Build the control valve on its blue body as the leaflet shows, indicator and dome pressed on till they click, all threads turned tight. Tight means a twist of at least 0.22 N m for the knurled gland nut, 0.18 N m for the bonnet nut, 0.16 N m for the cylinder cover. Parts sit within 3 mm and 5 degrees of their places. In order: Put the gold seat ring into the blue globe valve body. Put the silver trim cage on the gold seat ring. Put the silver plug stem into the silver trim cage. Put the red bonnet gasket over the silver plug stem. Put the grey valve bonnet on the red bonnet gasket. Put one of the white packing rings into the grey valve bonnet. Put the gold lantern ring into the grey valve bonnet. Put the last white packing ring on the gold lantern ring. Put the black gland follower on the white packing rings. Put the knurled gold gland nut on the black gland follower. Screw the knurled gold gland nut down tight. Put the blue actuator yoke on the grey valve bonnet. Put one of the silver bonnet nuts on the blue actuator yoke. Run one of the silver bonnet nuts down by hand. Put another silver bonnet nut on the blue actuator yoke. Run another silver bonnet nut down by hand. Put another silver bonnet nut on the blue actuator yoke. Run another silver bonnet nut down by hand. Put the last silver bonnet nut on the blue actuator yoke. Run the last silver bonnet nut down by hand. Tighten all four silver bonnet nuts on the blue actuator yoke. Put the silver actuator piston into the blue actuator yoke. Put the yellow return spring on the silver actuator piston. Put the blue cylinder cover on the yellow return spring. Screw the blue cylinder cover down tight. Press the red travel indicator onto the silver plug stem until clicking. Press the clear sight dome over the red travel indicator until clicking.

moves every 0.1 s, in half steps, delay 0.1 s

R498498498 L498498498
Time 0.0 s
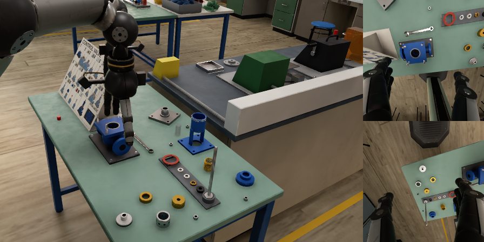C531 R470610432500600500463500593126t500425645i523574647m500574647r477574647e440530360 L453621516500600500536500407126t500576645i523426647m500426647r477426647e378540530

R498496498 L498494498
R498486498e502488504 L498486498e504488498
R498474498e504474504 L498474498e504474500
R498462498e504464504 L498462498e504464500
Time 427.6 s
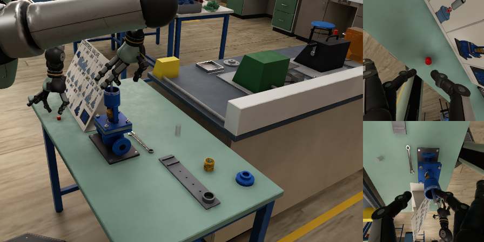C531 R463620519482597518421497438050t500465645i523602629m500533647r477602629e488538433 L377681567493599484598504481029t500524645i523400631m500478646r477397629e328571609

R582558466498532496500e505526470
R584560466498534496500
R584560468496532496500
R584564468496532496500
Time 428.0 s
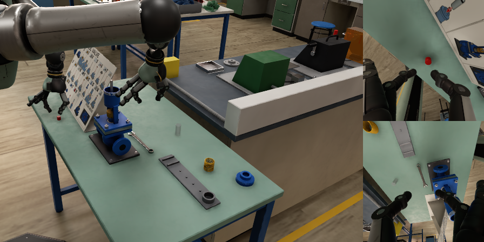C531 R482633512490598519408498460050t500465645i523602629m500533647r477602629e489545425 L377681567493599484598504481029t500524645i523400631m500478646r477397629e328571609

R583564472496532496500
R583564472496530498500
R581562474498526498500
R581564474498520496500
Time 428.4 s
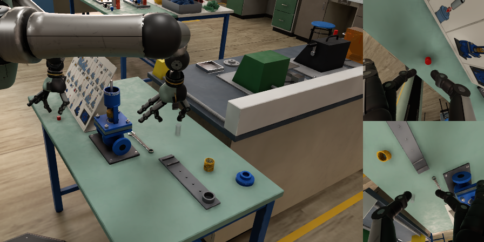C531 R501648506495598518402499483050t500465645i523602629m500533647r477602629e490552424 L377681567493599484598504481029t500524645i523400631m500478646r477397629e328571609

R583564476500512498500
R583562478500504498500
R583562480
R573556483
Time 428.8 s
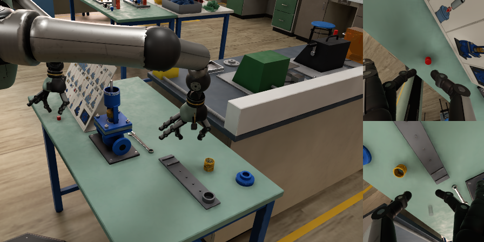C531 R518661502498598517400499493050t500465645i523602629m500533647r477602629e490560428 L377681567493599484598504481029t500524645i523400631m500478646r477397629e327571609

R563546485
R547532488
R528520491
R514510495
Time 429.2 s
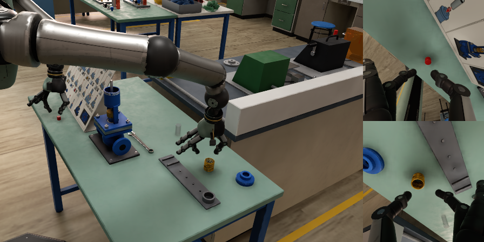C531 R535674499498598517400499492050t500465645i523602629m500533647r477602629e489568437 L378681567493599484598504481029t500524645i523400631m500478646r477397629e327571609

hold
hold
hold
hold
hold
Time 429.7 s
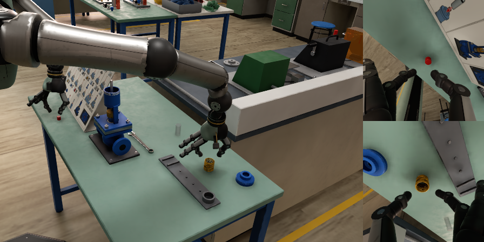C531 R537675498499598517400500493050t500465645i523602629m500533647r477602629e489569438 L377681567493599484598504481029t500524645i523400631m500478646r477397629e327571609

hold
hold
R496498500500502500500
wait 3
R502516500500498500500
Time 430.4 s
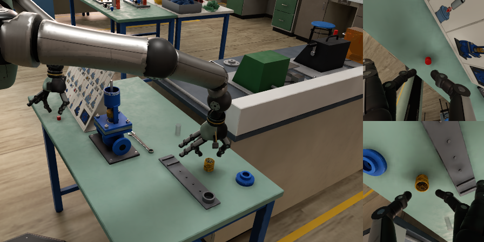C531 R536675499499598517400500493050t500465645i523602629m500533647r477602629e489569438 L377681567493599484598504481029t500524645i523400631m500478646r477397629e327571609

R504532500
R502532500
R500520498
R498510496
